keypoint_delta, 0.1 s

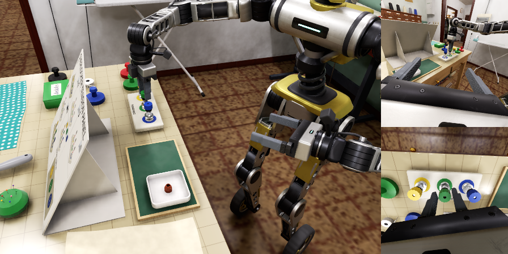R -145 574 896, 0 100 -1, 53 -1 -85, 35. L 197 475 596, -83 7 55, 56 14 82, 110. Base. Camera 656, 1 63 78, 100 -2 0

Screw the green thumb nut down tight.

R500500500503500486498500512 L500500500 B500500500
